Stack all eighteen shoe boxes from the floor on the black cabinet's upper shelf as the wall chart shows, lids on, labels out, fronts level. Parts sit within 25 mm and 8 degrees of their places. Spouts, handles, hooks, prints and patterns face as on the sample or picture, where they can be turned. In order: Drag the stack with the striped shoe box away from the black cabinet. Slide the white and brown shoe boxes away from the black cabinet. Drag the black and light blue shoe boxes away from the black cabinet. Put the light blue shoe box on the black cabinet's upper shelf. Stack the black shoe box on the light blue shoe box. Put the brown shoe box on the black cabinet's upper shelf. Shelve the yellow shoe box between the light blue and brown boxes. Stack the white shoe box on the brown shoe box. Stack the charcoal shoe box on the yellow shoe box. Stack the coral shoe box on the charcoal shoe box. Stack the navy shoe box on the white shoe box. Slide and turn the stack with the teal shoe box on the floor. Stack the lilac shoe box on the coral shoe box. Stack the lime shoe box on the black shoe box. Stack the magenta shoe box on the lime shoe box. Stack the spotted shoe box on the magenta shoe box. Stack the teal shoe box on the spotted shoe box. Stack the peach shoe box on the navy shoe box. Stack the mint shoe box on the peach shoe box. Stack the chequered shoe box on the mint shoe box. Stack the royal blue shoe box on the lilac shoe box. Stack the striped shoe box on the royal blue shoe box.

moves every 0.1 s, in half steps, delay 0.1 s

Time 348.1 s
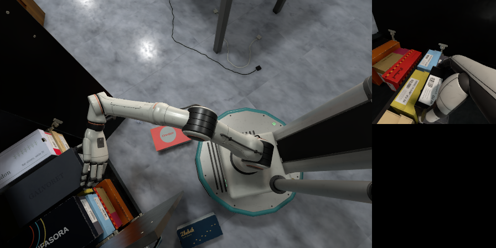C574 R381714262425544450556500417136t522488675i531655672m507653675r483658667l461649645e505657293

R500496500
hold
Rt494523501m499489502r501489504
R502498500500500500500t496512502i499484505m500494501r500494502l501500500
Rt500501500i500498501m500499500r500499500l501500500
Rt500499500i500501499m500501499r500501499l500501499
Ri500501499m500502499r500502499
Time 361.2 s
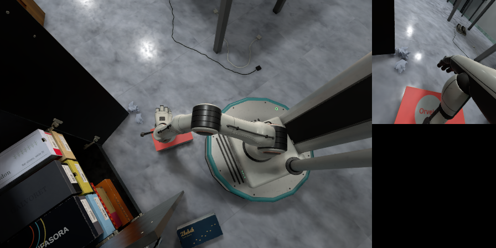C574 R446823335487599494494506600136t521462662i530669663m506670664r482671659l460664633e513669301

B449464566
B453467560
B460471552
B466476544
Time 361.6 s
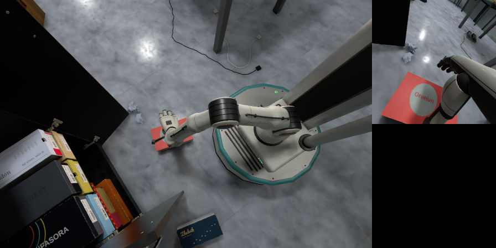C574 R455823327488599491474505596136t521462662i530669663m506670664r482671659l460664633e528669307

B474483532
B483489521
hold
hold
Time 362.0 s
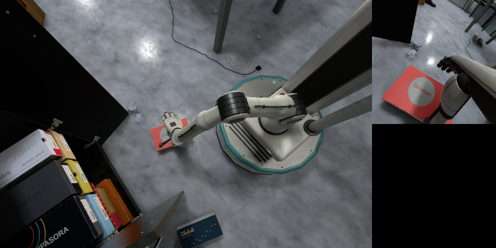C574 R461823324489599490464506593136t521462662i530669663m506670664r482671659l460664633e535669311

R500500500 B500500500
R501506502
R501516502
R501528502
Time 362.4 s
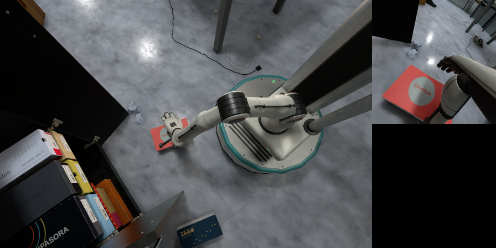C574 R461824324489599490464506593136t521462662i530669663m506670664r482671659l460664633e535669311

R499536502
R501540502
R502542501
R502534501
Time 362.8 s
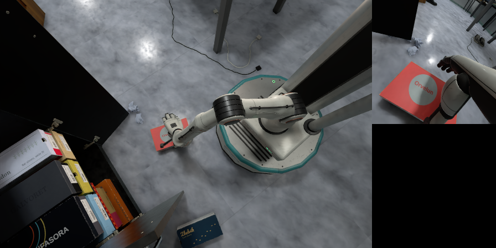C574 R461831325490599490464506593136t521462662i530669663m506670664r482671659l460664633e532675311

R500524500
R500510500
hold
hold
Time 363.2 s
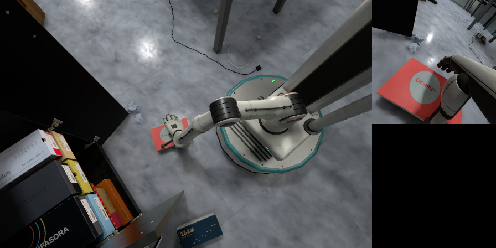C574 R461838325490599490464506593136t521462662i530669663m506670664r482671659l460664633e529680311

R500498500
hold
R498502501
R497506503498500501500
R497508503
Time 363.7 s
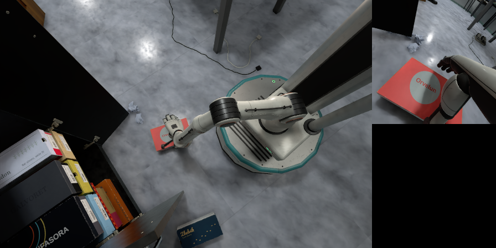C574 R461838325489599490464506593136t521462662i530669663m506670664r482671659l460664633e529680311

R499508502
R500508500
R502510501
R502510501
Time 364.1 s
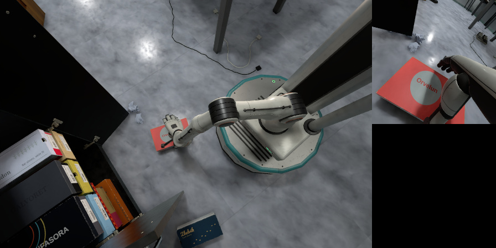C574 R461840325489599489464506593136t521462662i530669663m506670664r482671659l460664633e528682311

R500510500
R500508500
R500510500
R500510500
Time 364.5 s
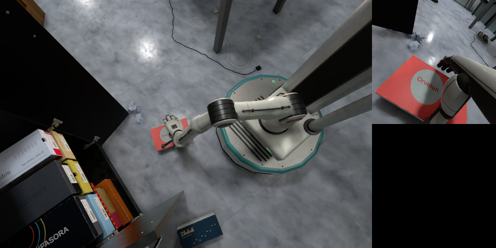C574 R461842325489599489464506593136t521462662i530669663m506670664r482671659l460664633e527684311

R500510500
R500508500
R500508500
R501510498
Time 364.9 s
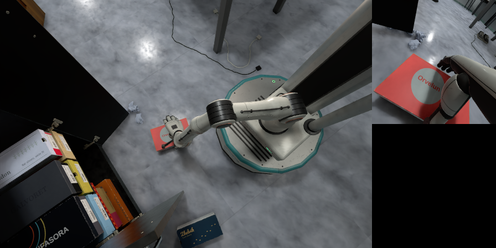C574 R461845325489599489464506593136t521462662i530669663m506670664r482671659l460664633e527686311

R502510499
R500508500
R499508502
R500508500
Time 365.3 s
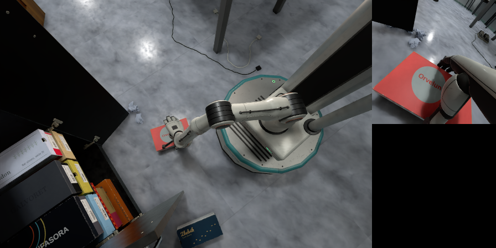C574 R461848325489599489464506593136t521462662i530669663m506670664r482671659l460664633e526688311

R500510500
R500508500
hold
hold
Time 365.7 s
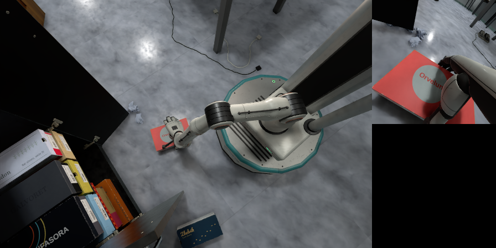C574 R461850325489599489464506593136t521462662i530669663m506670664r482671659l460664633e525691311

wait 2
Rt501506503i500495504m500495504r500494504l500493506
hold
Ri500495504m500495504r500495504l500494505
Rt500498499i500495504m500495504r500496504l500495504
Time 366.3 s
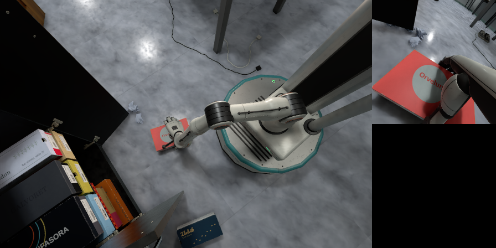C574 R461850325489599489464506593136t521466664i530666666m506666667r482666662l461659638e525691311

Ri500495504m500495504r500496503l500499500
Ri500495504m500494504r500494504
Ri500499500m500494503r500494504
Rm500494504r500495503
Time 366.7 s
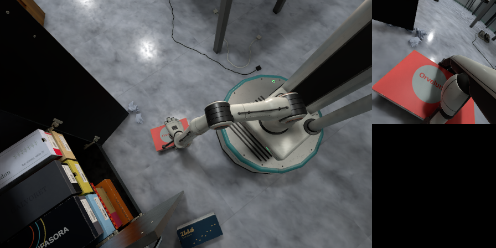C574 R461850325489599489464506593136t521464663i530662670m506660672r482661666l461656639e525690311

Rm500495503r500495503
Rm500495503r500495503l500503499
Rt500503501m500498500r500497502
Rt500511505i500494502m500496500
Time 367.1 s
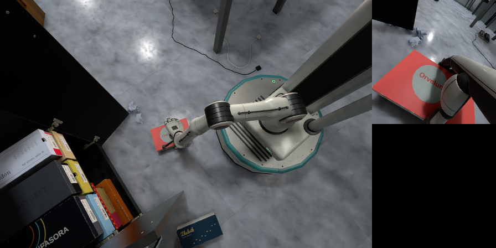C574 R461850325489599489464506593136t521463663i530661669m506655676r483654671l461658638e525691311

Rt500520508i500489504m500493500r500498500
Rt501521508i500487505m500491502r500496501
Ri500486506m500487503r500493502
Rt501517505i499485506m500486503
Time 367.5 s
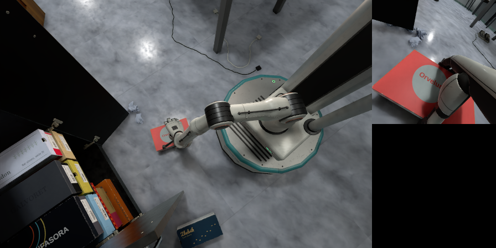C574 R461850325489599489464506593136t521473668i530658670m506654675r483653671l461659637e525690311

hold
Rt499516504i499483506
hold
R499498502
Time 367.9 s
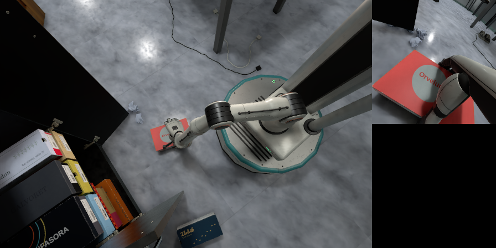C574 R461850325488599489463506593136t523475669i529660670m506654676r482653671l461659637e525690310

R499492502t498515503i500483506r500493502
R499486502
R500476500t495514503
R500474500
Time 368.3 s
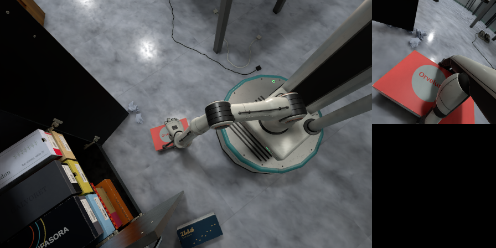C574 R461848325489599489464506593136t524476669i530660670m505654676r482653671l461659637e526689311

R500478500
R500484500t494512502i500482506m501485502r501492502
hold
hold
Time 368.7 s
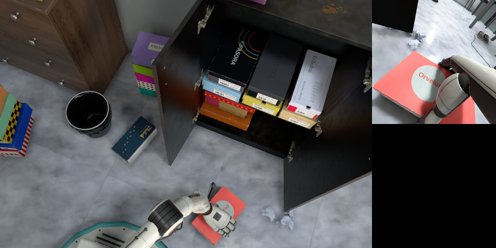C567 R544943303504599515579506440136t523475669i530659670m505654676r482653671l461659637e481785280

hold
R500490500t494511502m502485502r501492502
R500484500
R500472500
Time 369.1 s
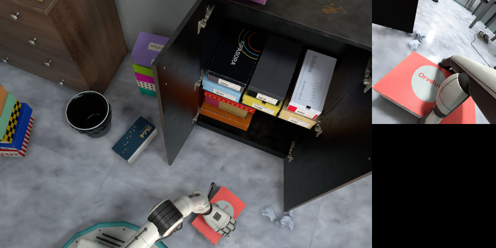C567 R544943303504599515579506440136t522475669i530658670m505654676r482652671l461659637e481784280

R500460500
R496446504
R487434507499498501500
R477422514499496501500
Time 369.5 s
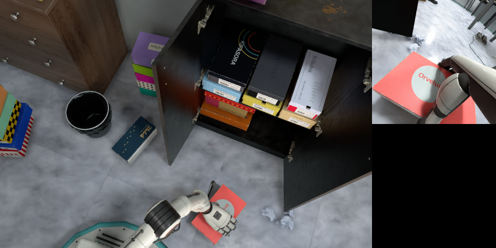C567 R544934303504599515579506440136t522475669i531658671m506654677r483652671l461659637e479778279

R466416519500494500500
R454412525500492500500
R447408526499492501500t495511502i498484505r501491502
R443406527499490501500
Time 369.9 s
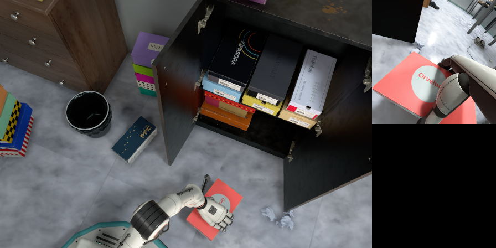C567 R535916308504599515582506443136t521475669i531658671m506653677r483652671l461659637e469764276

R442406523500490503500
R442406523500490503500
R443404522501490501500
R440404519500490503500
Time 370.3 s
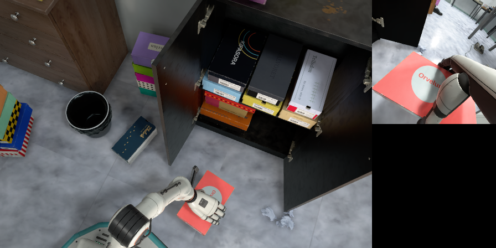C567 R523896313503599515586505449136t521474668i530657671m506653677r483652671l461659637e456749270

R442404517500490503500
R443406516500490503500
R442404514500490503500t497511503m502485502
R442402512499490501500
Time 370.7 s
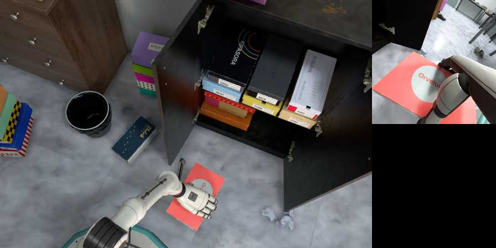C567 R510876317502599516589505455136t521474668i530657671m506653677r483652671l461659637e442737259

R440402510499488501500
R442402509500488503500
R443402507500490503500
R443402505500490503500
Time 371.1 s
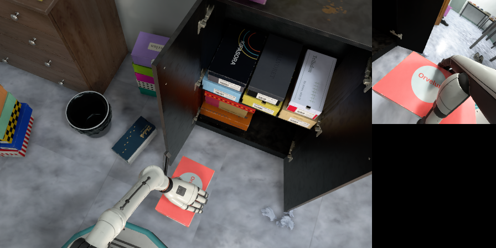C567 R498856319501599515592505462136t522474668i530657671m506653677r483651671l461659637e430729245

R443404505500490503500
R448408503500490503500
R453416501500490503500
R466436499500492503500
